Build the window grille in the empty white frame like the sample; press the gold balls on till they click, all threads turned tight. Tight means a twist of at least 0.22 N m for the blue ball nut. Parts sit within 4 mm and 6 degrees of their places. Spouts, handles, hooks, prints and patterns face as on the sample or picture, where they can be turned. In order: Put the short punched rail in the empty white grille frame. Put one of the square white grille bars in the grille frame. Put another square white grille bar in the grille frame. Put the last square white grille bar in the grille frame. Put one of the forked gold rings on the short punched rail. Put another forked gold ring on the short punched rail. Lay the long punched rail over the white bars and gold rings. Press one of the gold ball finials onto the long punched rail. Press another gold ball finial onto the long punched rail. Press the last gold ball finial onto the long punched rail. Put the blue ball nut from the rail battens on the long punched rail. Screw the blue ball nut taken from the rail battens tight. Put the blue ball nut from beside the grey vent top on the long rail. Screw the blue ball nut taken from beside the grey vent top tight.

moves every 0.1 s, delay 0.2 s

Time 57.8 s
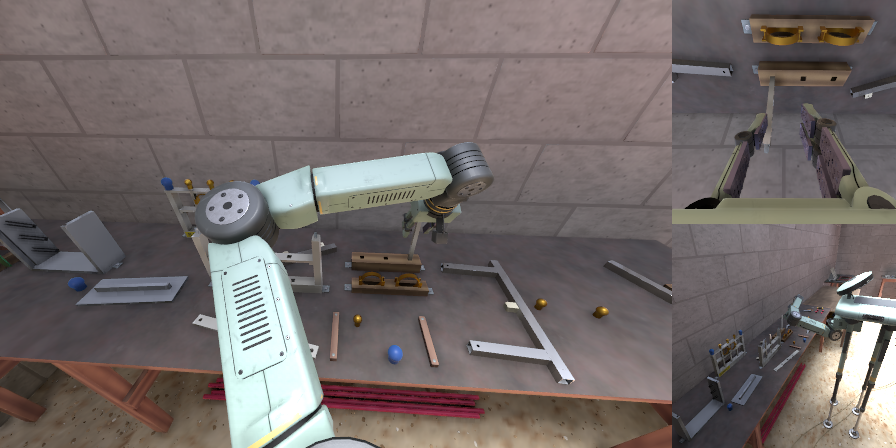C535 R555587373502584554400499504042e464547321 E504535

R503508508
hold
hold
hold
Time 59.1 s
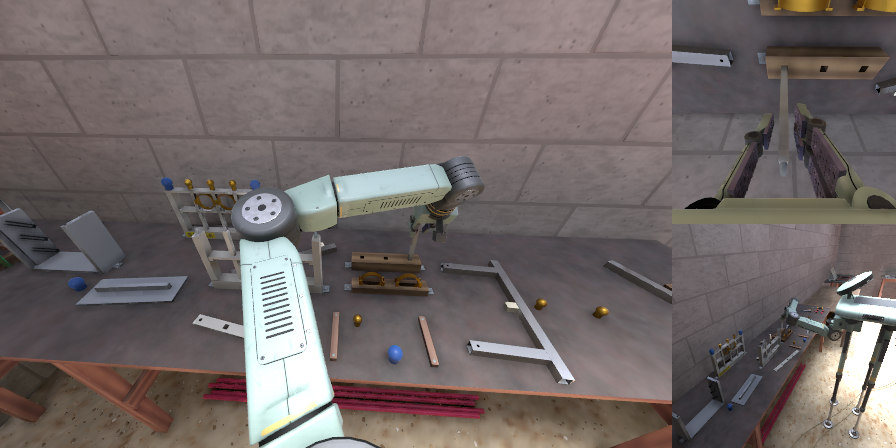C535 R561596386503584554400500505022e473553327 E504535

hold
R500500500
R500500500500500500481
hold
hold
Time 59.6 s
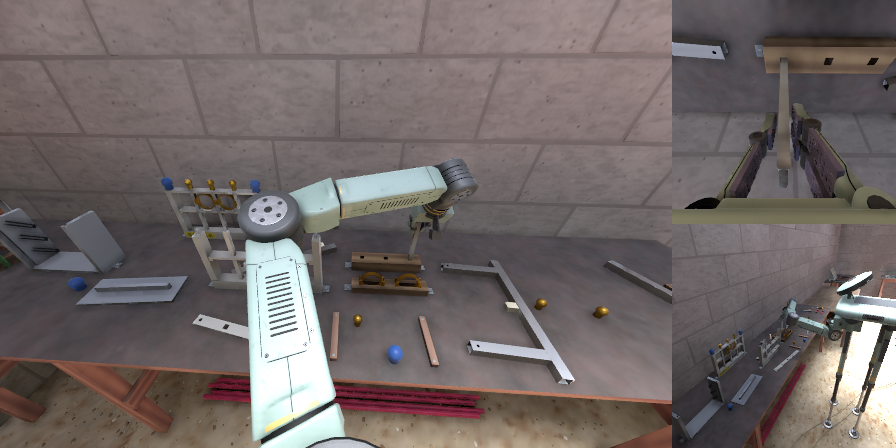C535 R561598390503584554400500505019e474554328 E504535

hold
hold
hold
hold
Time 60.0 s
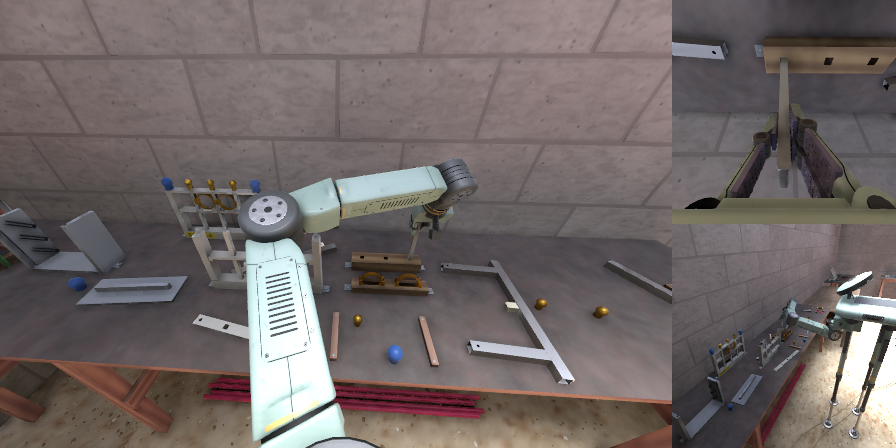C535 R561598390503584554400500505012e474554328 E504535

hold
R500491500
R500482500e501496499
R500473500
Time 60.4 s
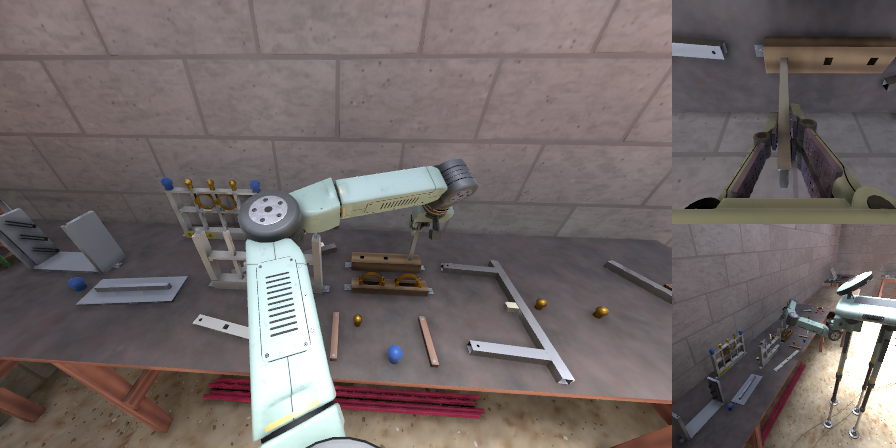C535 R561598390503584554400500505011e474554328 E504535

R500468500
R500461499
R501457499e508495500
R501465500e508501503
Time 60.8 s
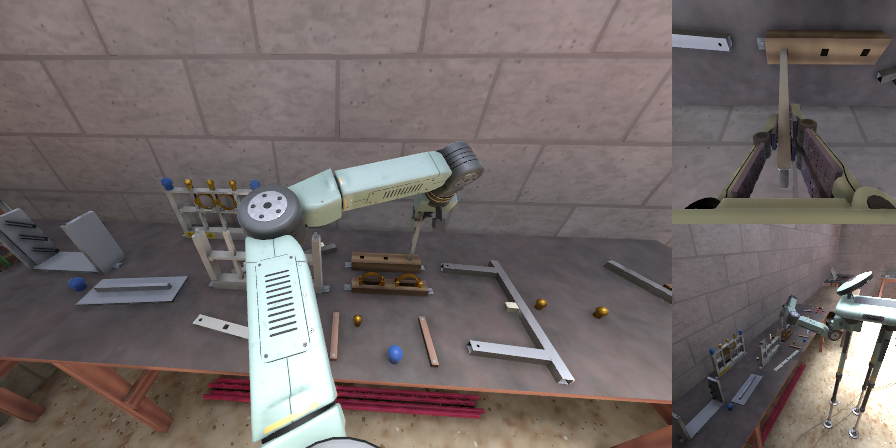C535 R561588390503584554400500505011e475551327 E504535

R500478501
R500488500
R500495499
hold
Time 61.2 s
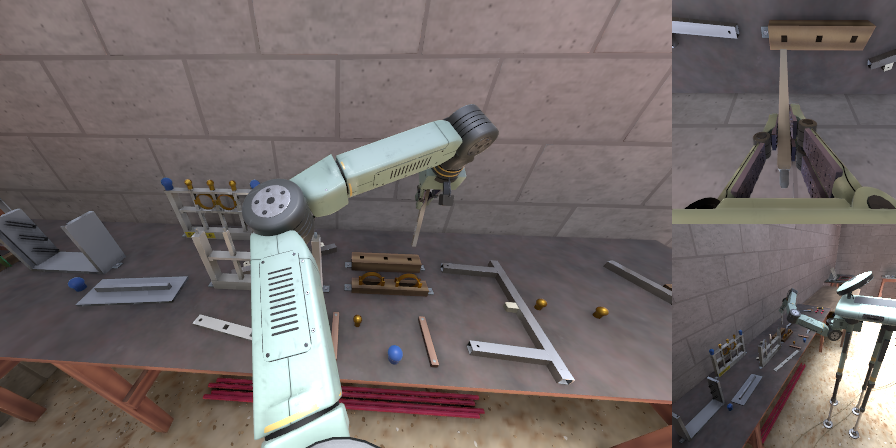C535 R561574390503584554400500505011e478548327 E504535

hold
R492498499
R483496499
R470493498
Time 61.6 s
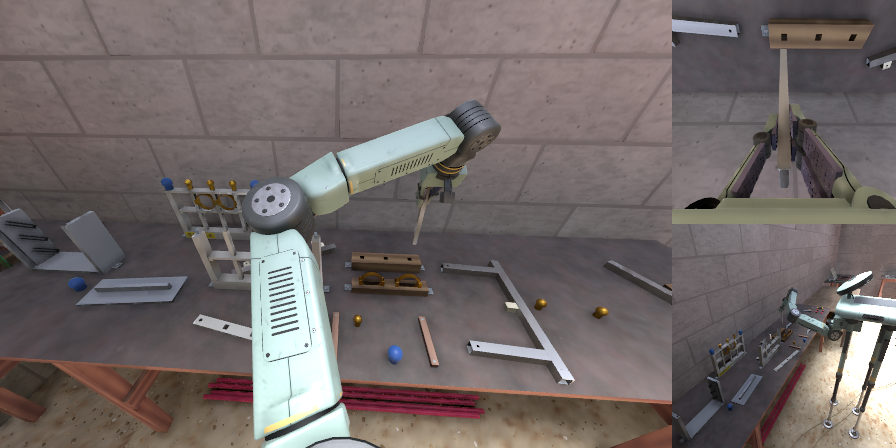C535 R561573390503584554400500505011e478548327 E504535

R460491498
R454489497
R452489497
R451489497e466506483
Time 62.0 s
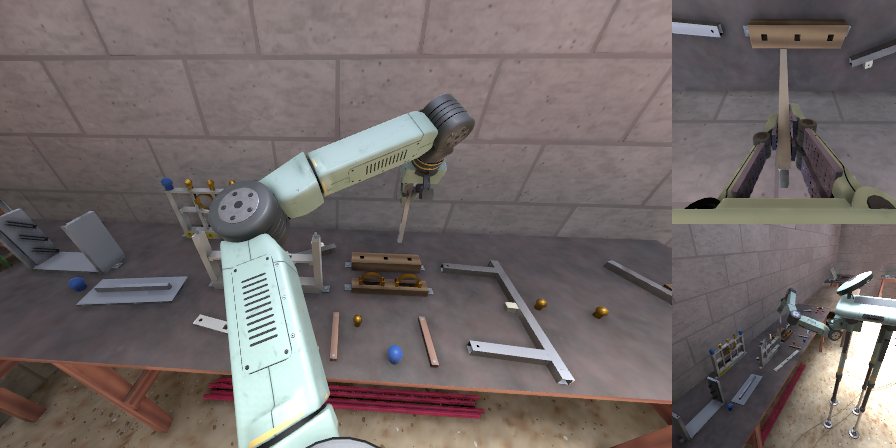C535 R547570389503584554400500505011e468548323 E504535

R450489497
R452490498
R451489497
R451489496
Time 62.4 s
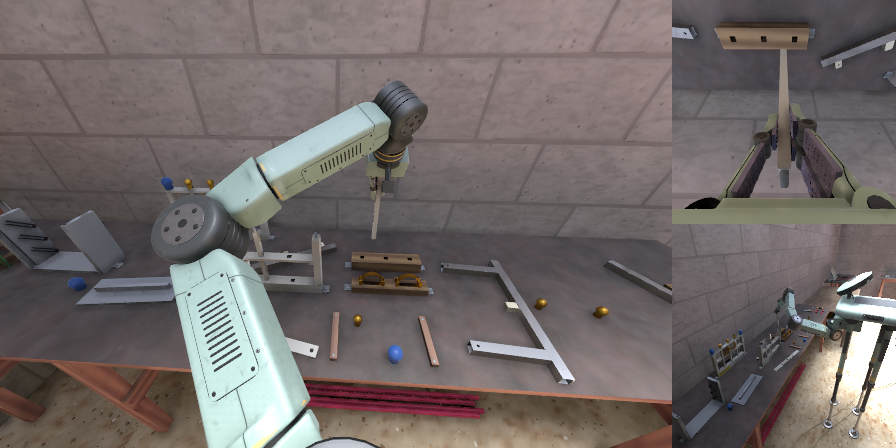C535 R528566388503584554400500505011e453549315 E504535

R450490495
R452491492
R452491490
R453492486e477509476
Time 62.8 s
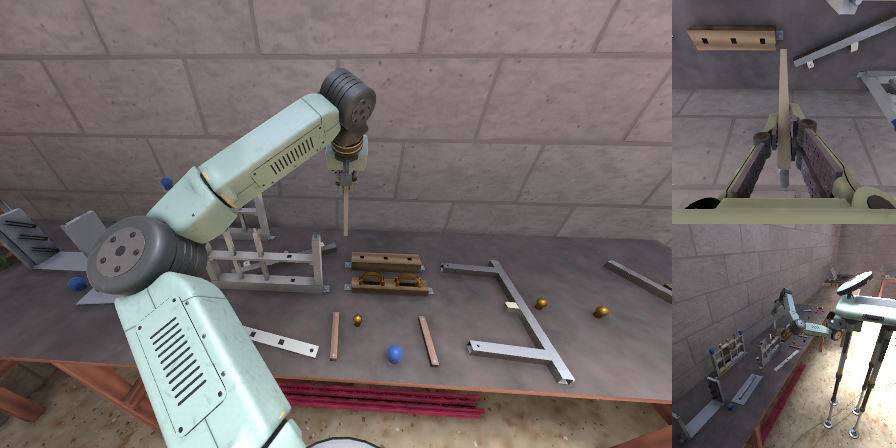C535 R504561386503584554400500505011e440552305 E504535

R453494482500499501500e477511474
R455497478
R459499474
R463503473
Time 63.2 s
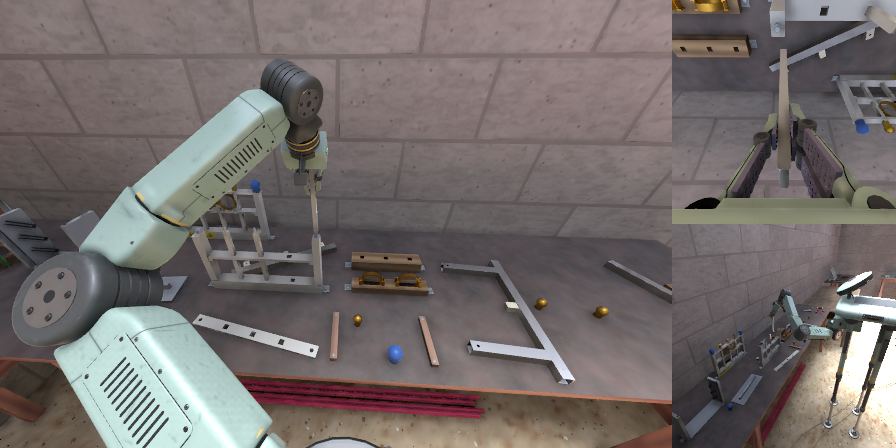C535 R483558379502584554400500505011e430555293 E504535

R469507477
R480512486
R493513494
R499508499
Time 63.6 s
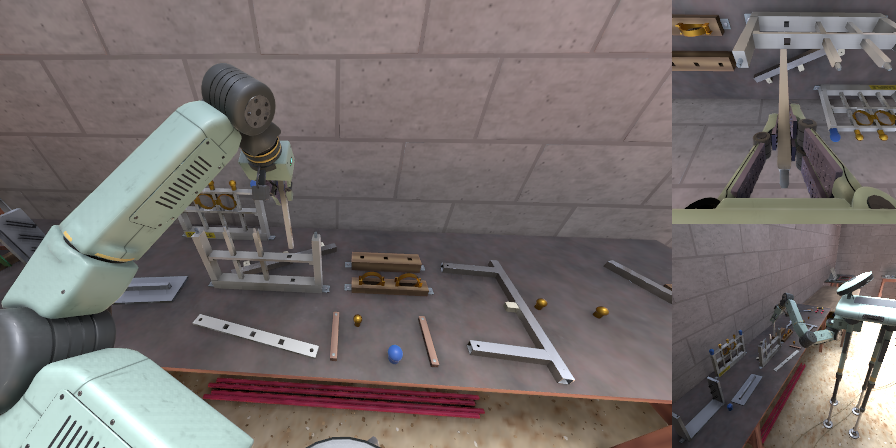C535 R469560369502584554400499505011e421562280 E504535

R500502500
hold
hold
hold
hold
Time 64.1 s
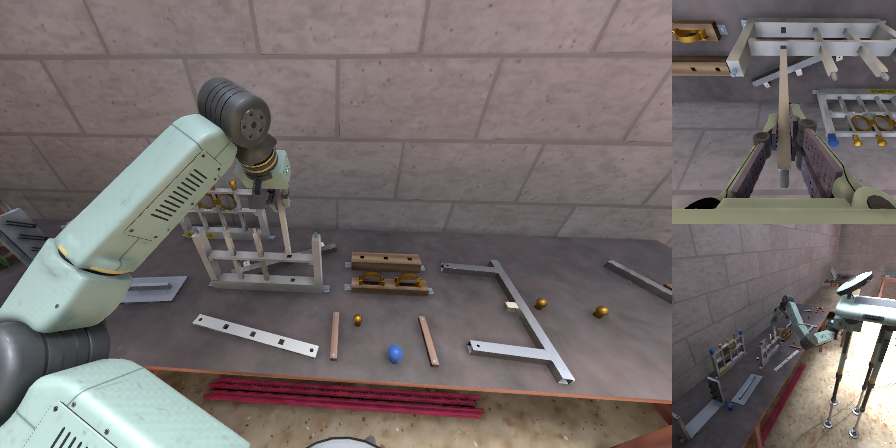C535 R467564368502584554400499504011e419564278 E504535

hold
R500503500
R500506500
R500508500
R500507500
R500507500
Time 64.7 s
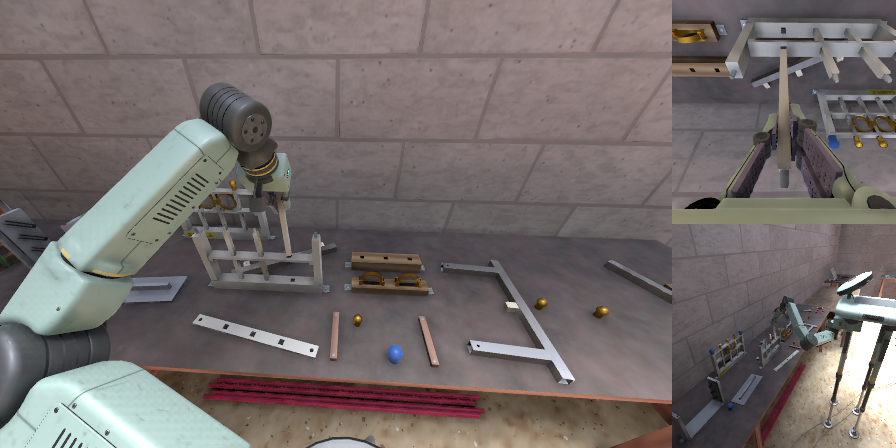C535 R467565368502584554400499504011e419565278 E504535

R500506500
hold
hold
hold
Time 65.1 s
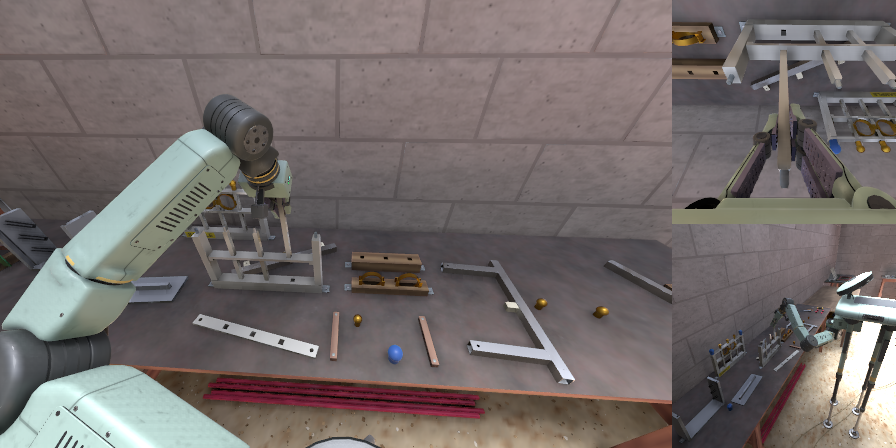C535 R467568368502584554400499504011e418567277 E504535

R500506499
R500515499
R500524499500501500500
R500529499
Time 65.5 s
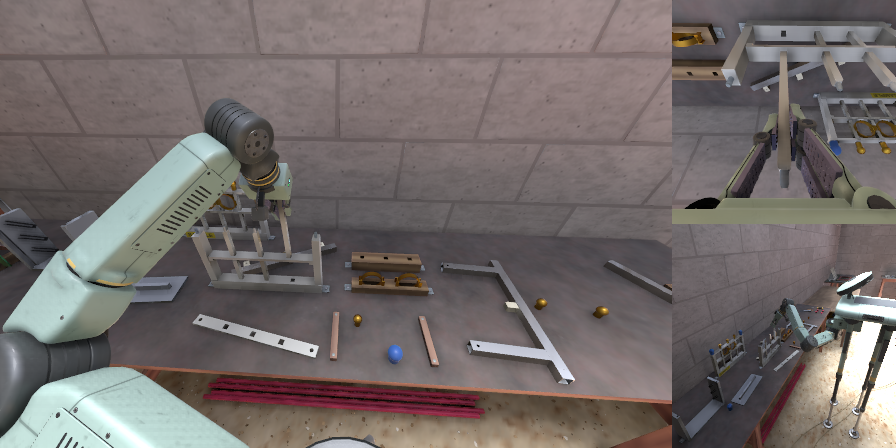C535 R467570368502584554400499504011e418568277 E504535

R499531499
R500528500e498519497
R500522500e498516497
R500516500e499511498
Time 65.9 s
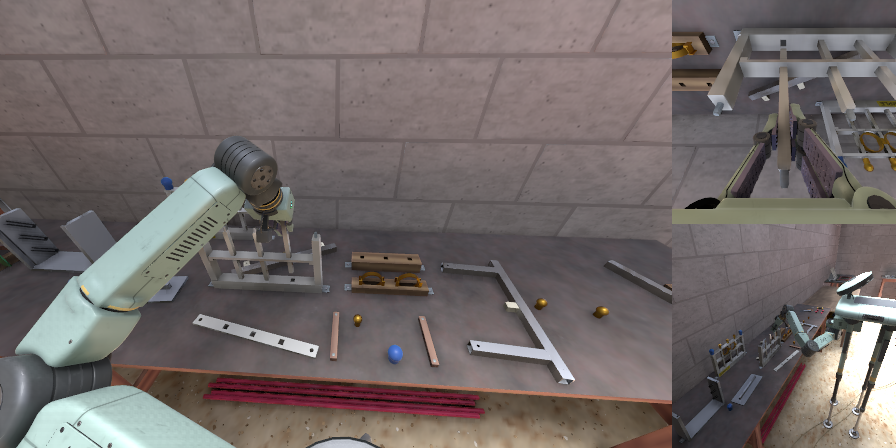C535 R467583368502584554400499505011e416576274 E504535

R500511499e500506499
R500508499e499505498
R500506500e500505499
R500505500
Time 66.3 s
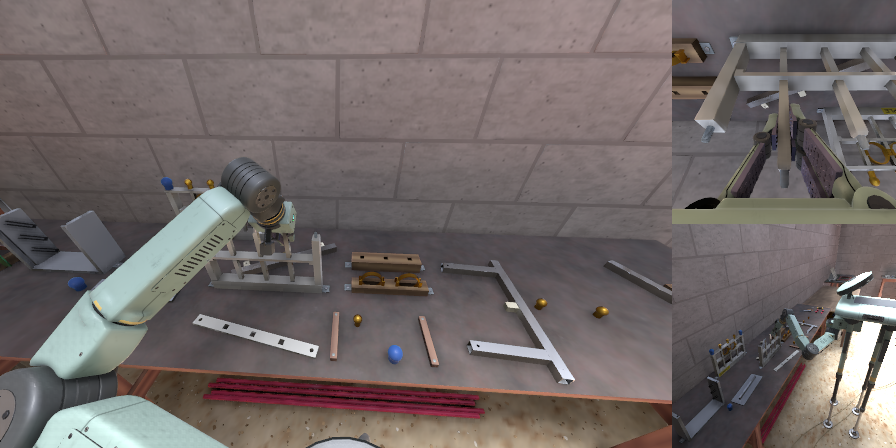C535 R467590368502584554400499505011e416582273 E504535

R500503499
R500501499
hold
hold
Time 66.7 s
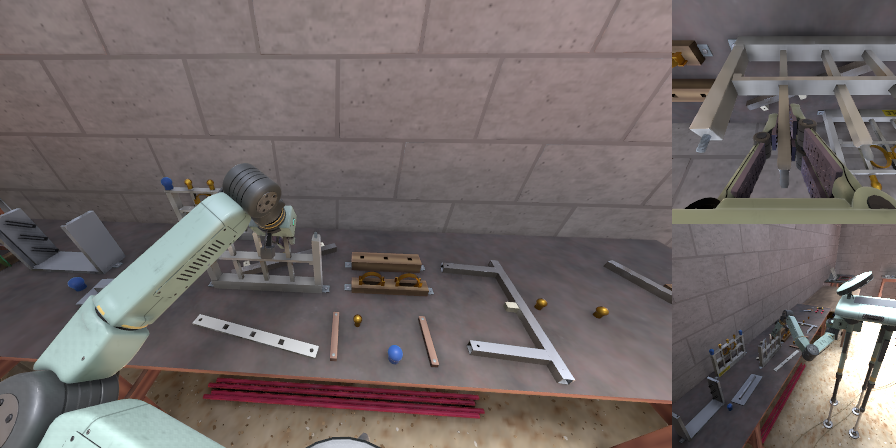C535 R467592368502584554400499505011e416583273 E504535

R500504500
R500509500
R500511500
R500510500500500500519
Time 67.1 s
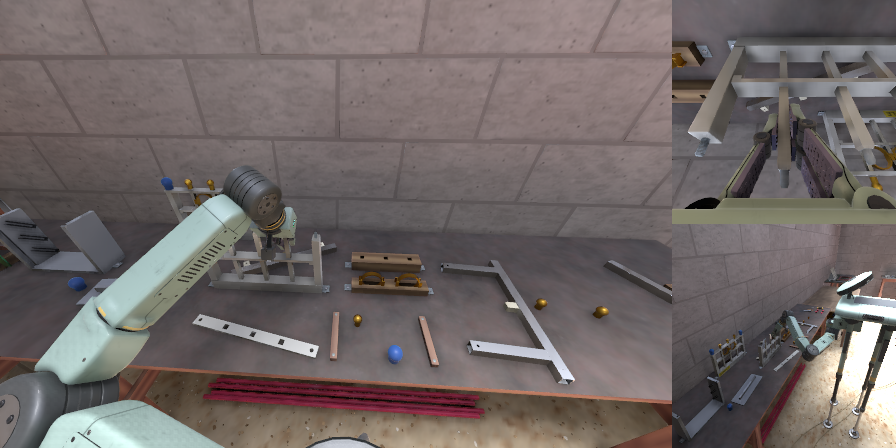C535 R467594368502584554400499505011e416584273 E504535

R500506499
R500502499
hold
hold
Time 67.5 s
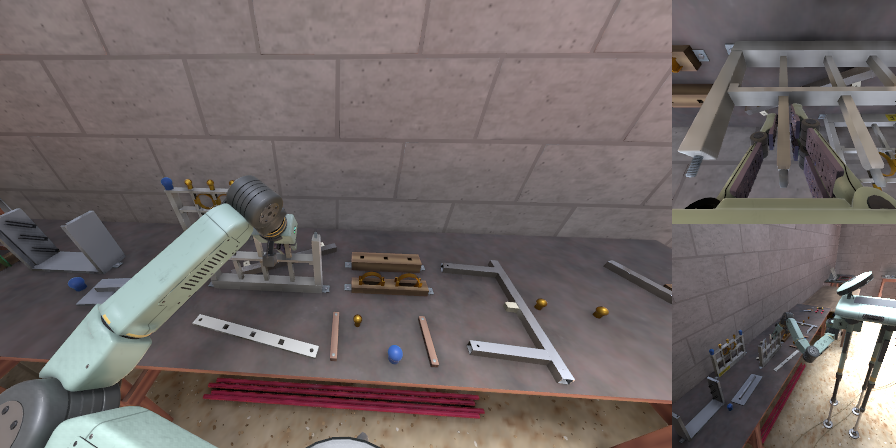C535 R467598368502584554400499505020e415587272 E504535

hold
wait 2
R500493496500500500512
R500485490500499500500
R499478483499497500500
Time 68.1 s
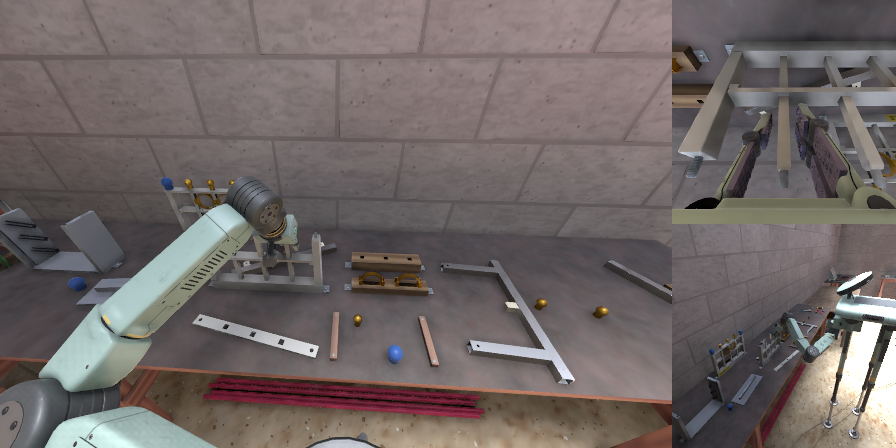C535 R467598368502584554400499505030e415587272 E504535

R499475478498495499503
R499476475497491497500
R500479474496486496500e499473490
R507485478495484495500e501463490
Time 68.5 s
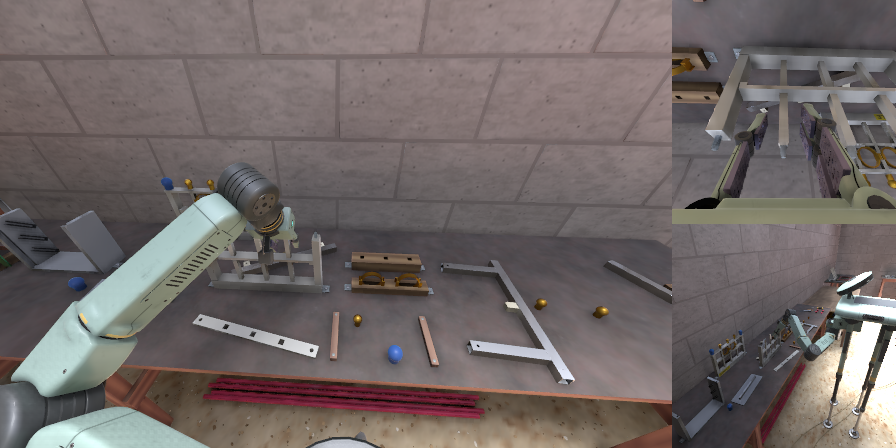C535 R467589361501585553400500501042e415581269 E504535

R515491486494484495500e505464501
R520495491494483495500e509462507
R524496495494483495500e511459508
R528497497495483495500e515463516
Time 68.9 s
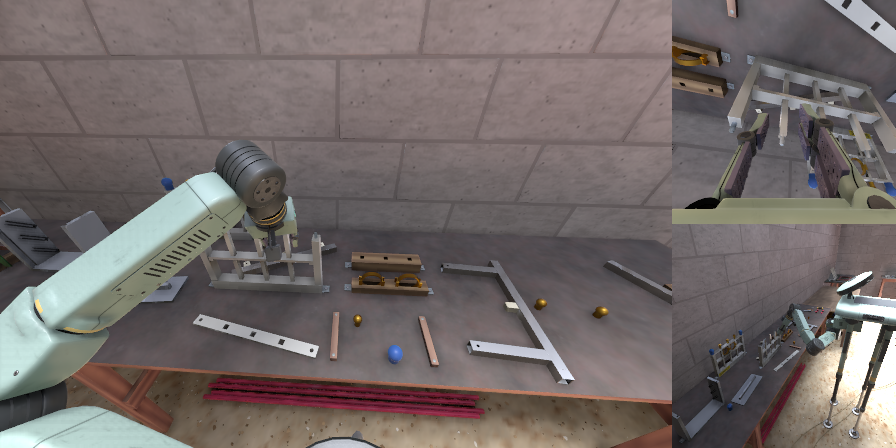C535 R469583352496588548402505482038e415568266 E504535

R530498500495484495500
R531500502495484495500
R531501502495484495500e518486531
R531501502495484495500e519489532
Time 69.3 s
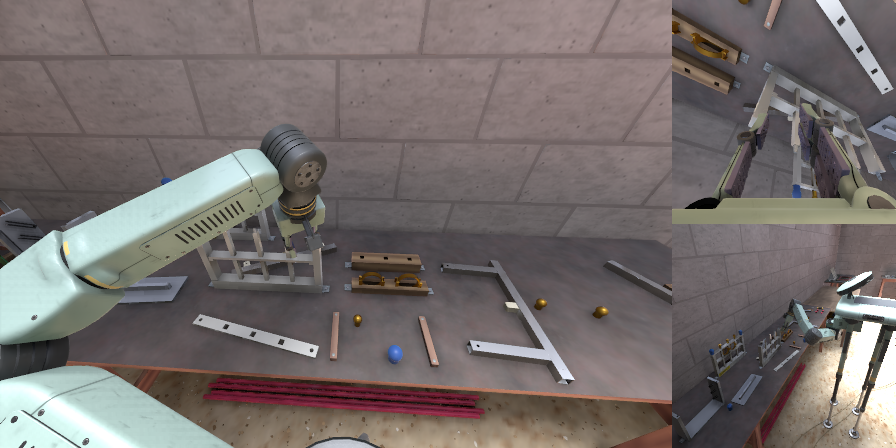C535 R480581350491592539410510457038e421552273 E504535

R531503504495484495500
R531504505495483495500
R529506506495483495500
R528508507495484495500
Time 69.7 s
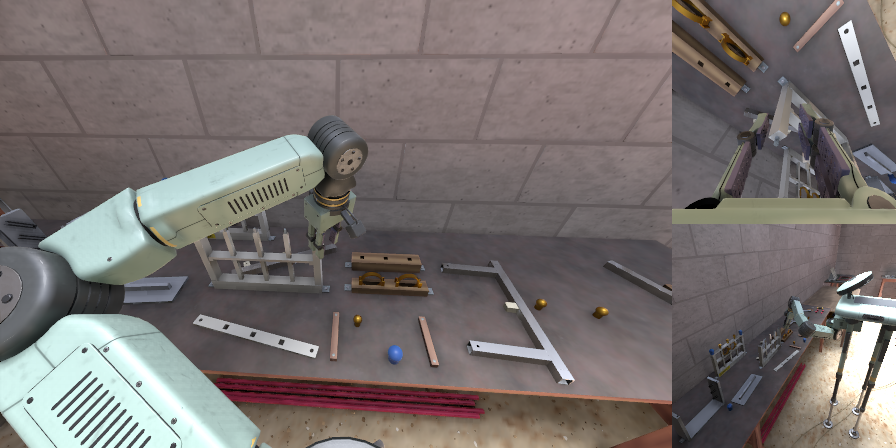C535 R494581351489595529425511435038e429546286 E504535

R528511507495484495500
R526513509495484495500
R524514510496484495500e517509525
R522518512496483495500e515519528
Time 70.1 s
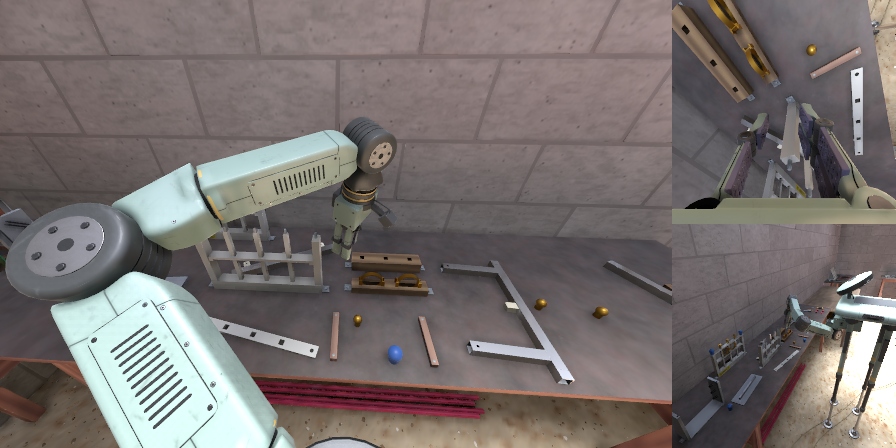C535 R508585355490598518447510416038e439542297 E504535

R521521513495484495500e514519525
R520521514495484495500
R520522514496484495500
R517527513496485496500
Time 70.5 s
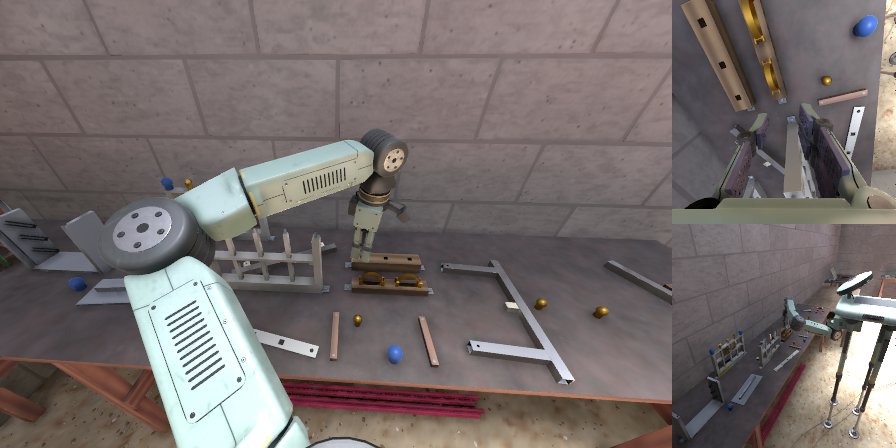C535 R518593360494600508470506405038e446547308 E504535

R514531511497488496500
R509527506498493497500
R503518502
R501509500
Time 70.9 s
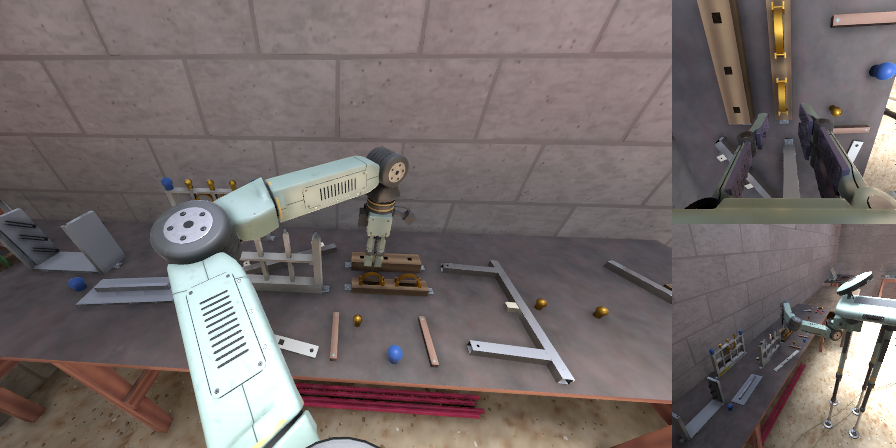C535 R526605365499600501492501400038e451553315 E504535

hold
hold
hold
R500500500
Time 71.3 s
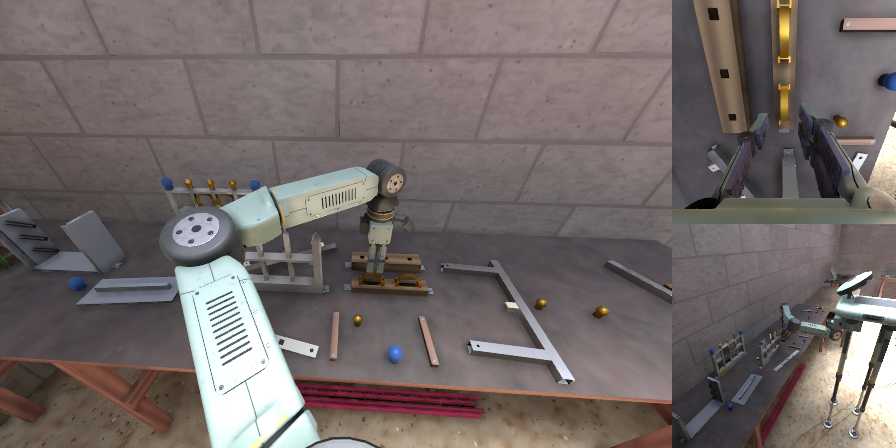C535 R527610366500600500494500400038e451555316 E504535

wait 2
R500509500500500500489
R500517500
R500522500
R500522500500499500487
R500520500
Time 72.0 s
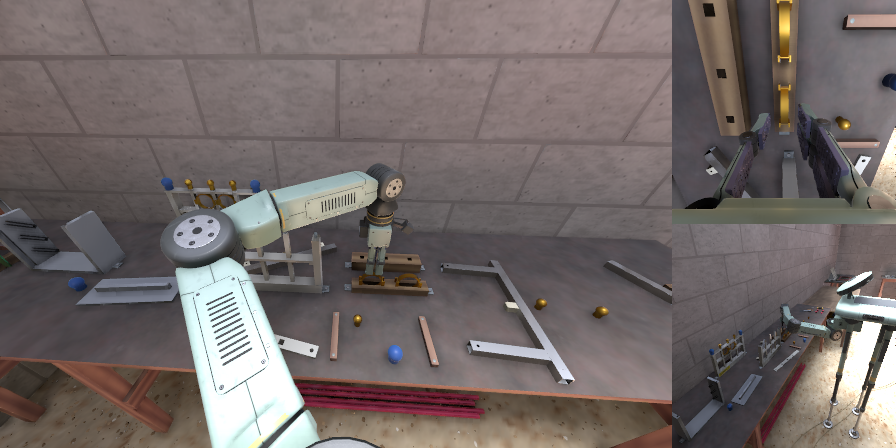C535 R527613366500600500494500400032e451557317 E504535

R500515500
R499508500
R500502500
hold
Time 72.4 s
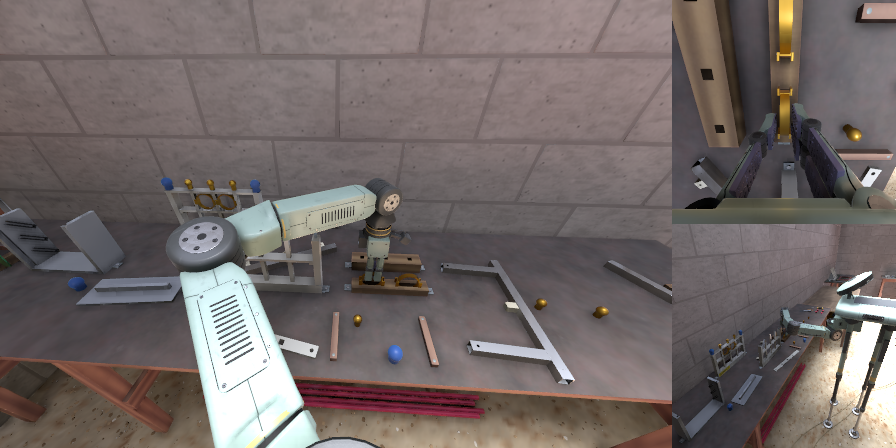C535 R527622366500600500495500400019e450561317 E504535

R500500500500500500481
R500500500
hold
hold
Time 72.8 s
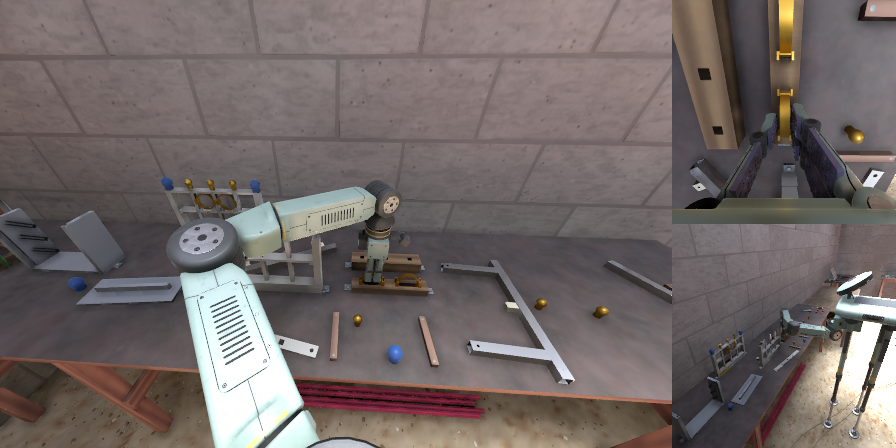C535 R526622366500600500495500400016e450561317 E504535

hold
hold
hold
hold
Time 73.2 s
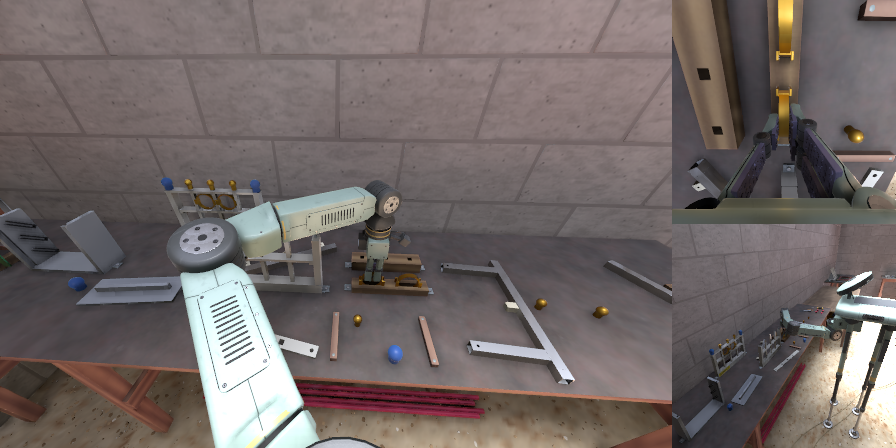C535 R527622366500600500495500400011e450561317 E504535

R500493500
R500486500
R500480500
R500476500
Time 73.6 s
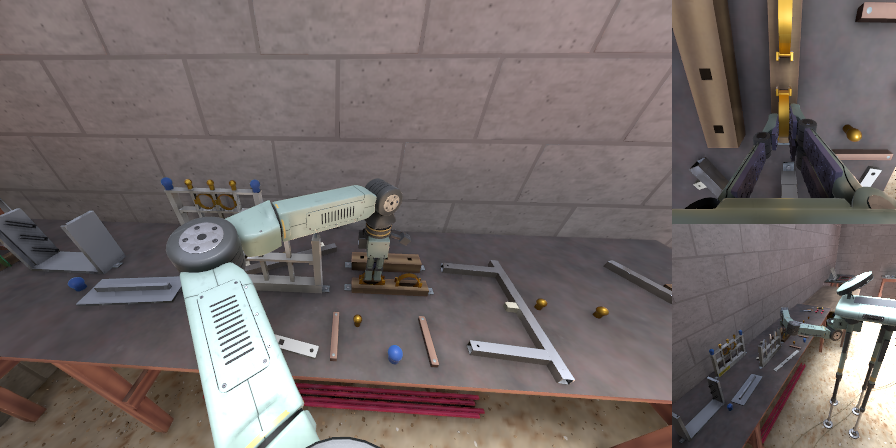C535 R527620366500600499495500400011e450561317 E504535

R500472500
R499470500
R500475500
R500484500
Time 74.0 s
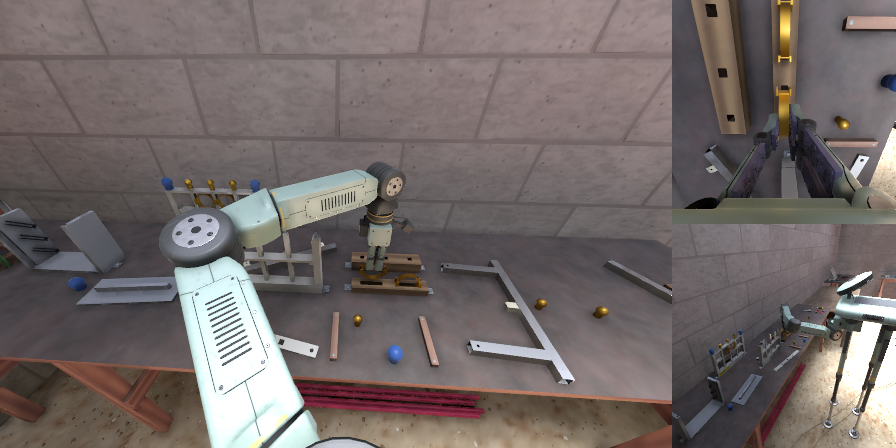C535 R527609366500600500495500400011e451556316 E504535

R501492500
hold
hold
hold
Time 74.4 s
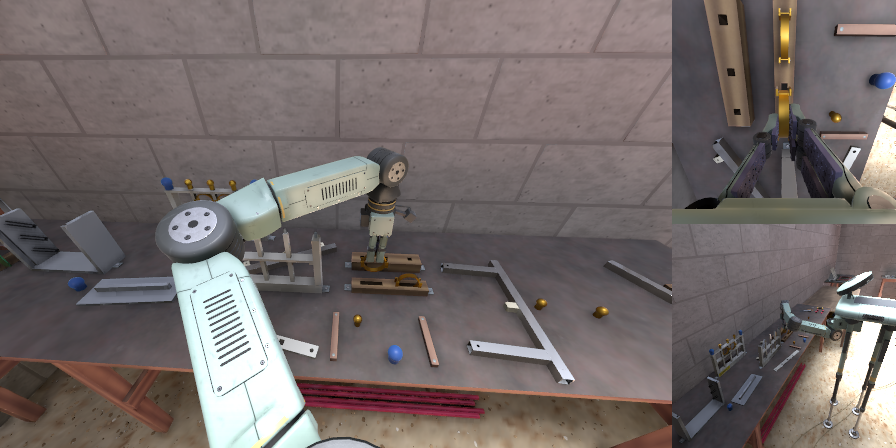C535 R527603366500600500495500400011e452552316 E504535

hold
R493497497
R485494492
R475490486
R467487482
R461485480
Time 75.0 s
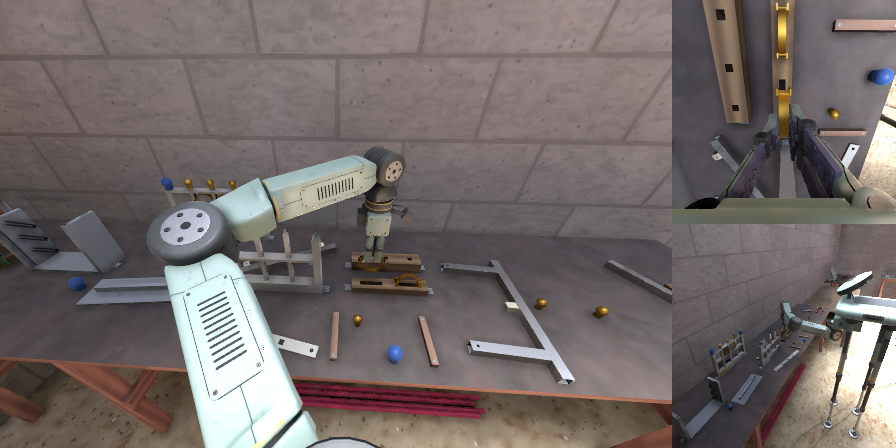C535 R524602364500600500495500400011e449552313 E504535

R458484480
R457483482
R456483483
R456483486
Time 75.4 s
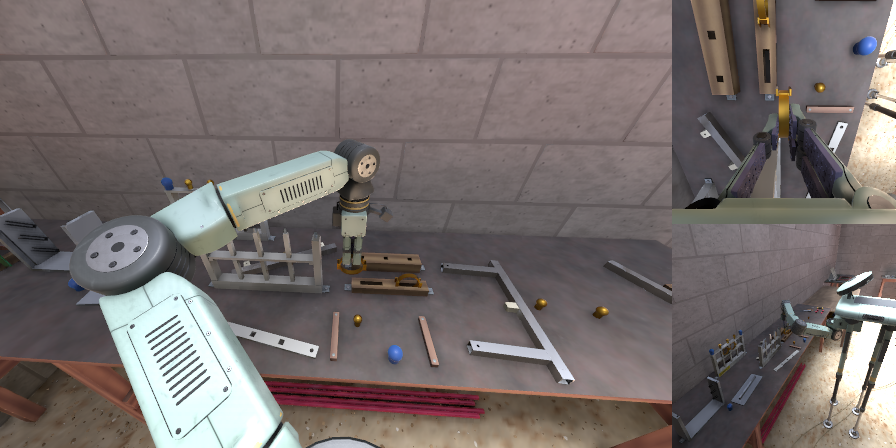C535 R508596356501600501495501400011e437550301 E504535

R455482488
R454482491
R453481493
R453481497e491497476
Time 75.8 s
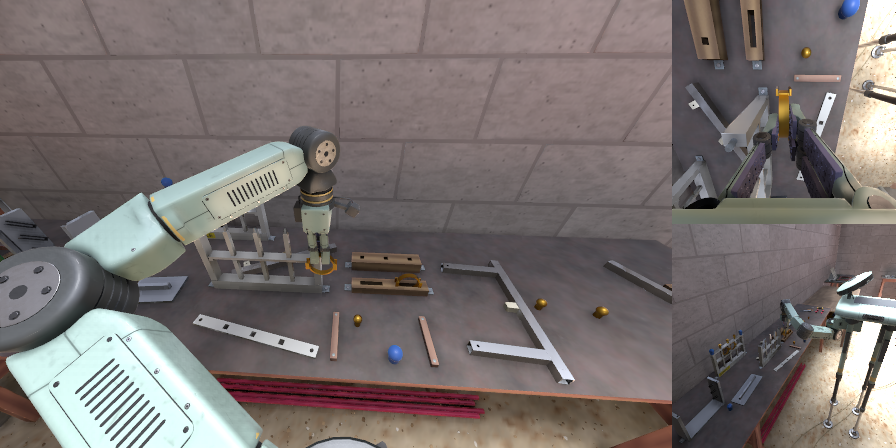C535 R488588349501600500495500400011e427551286 E504535

R453482500e496485474
R454482503e498485479
R455481506e499493489
R454482510e501496496
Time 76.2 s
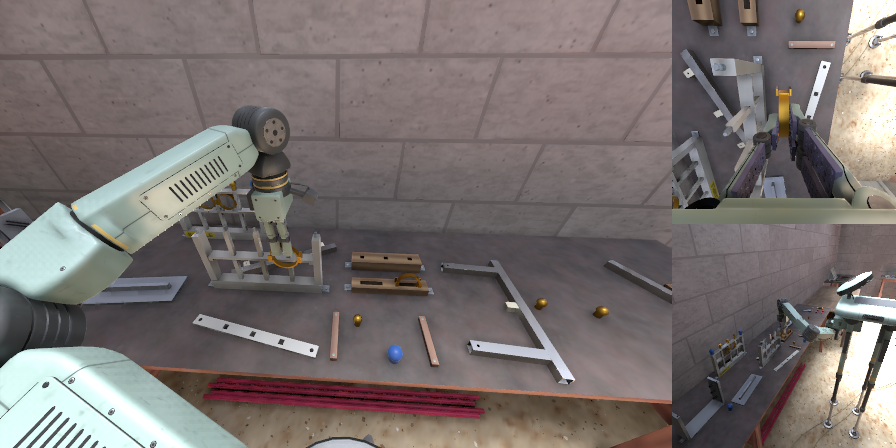C535 R468580347501600500495500400011e423548274 E504535

R456483513
R460484516500501501500
R465487518
R477495517500500501500
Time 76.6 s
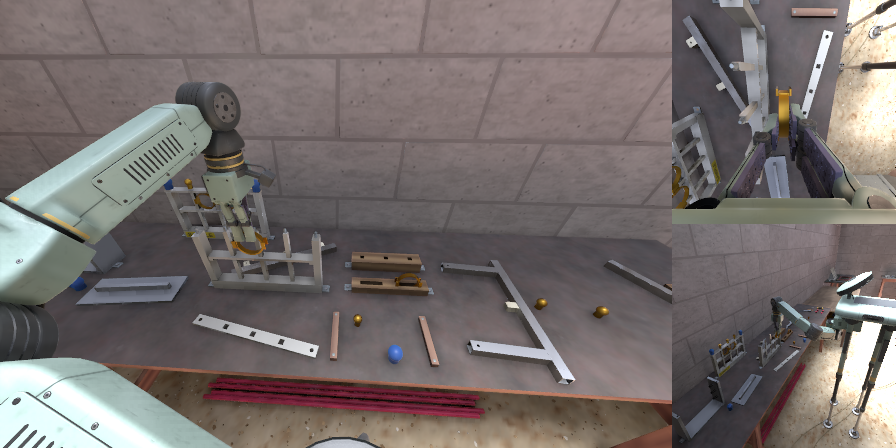C535 R448572351501600500495500400011e423546272 E504535

R490502515
R498503509
hold
hold
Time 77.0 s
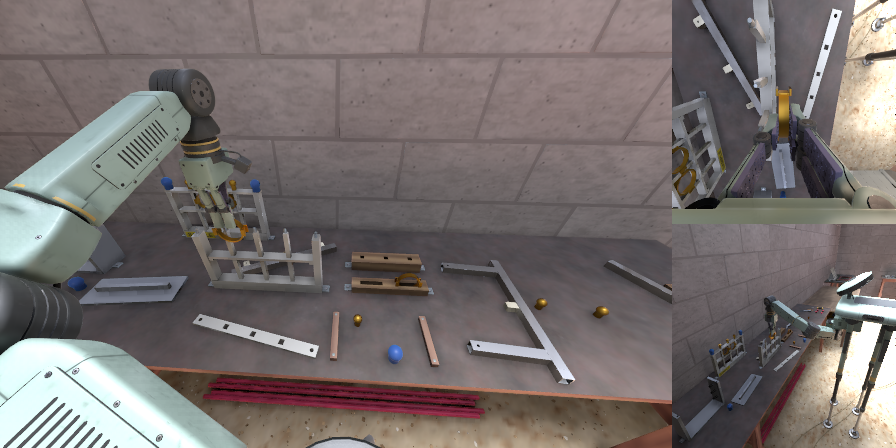C535 R437570358501600499495499400011e425545277 E504535

hold
R500500501
hold
hold
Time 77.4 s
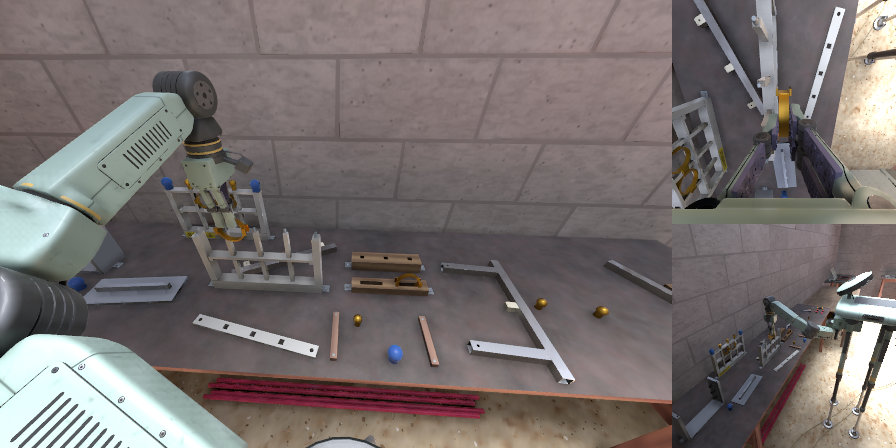C535 R437570359500600499495500400011e425546277 E504535

hold
R500500508
R500500517
R501503521
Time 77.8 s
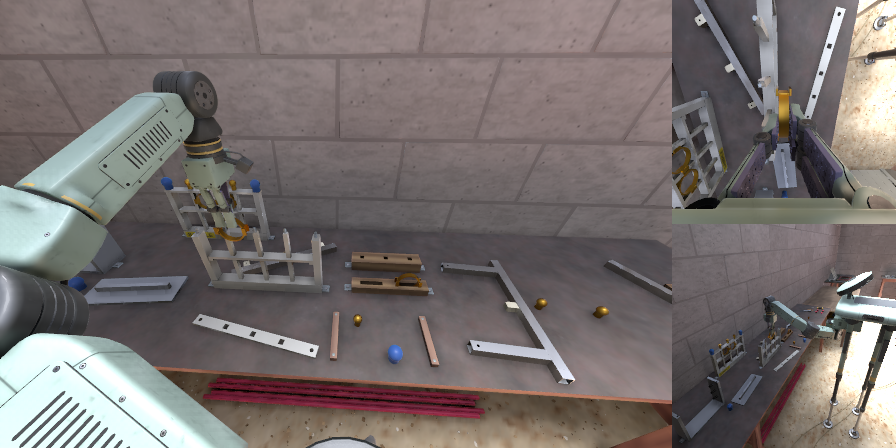C535 R437570359500600500495500400011e425546278 E504535

R501506520
R501509512
R500512504
R500511500500500500500
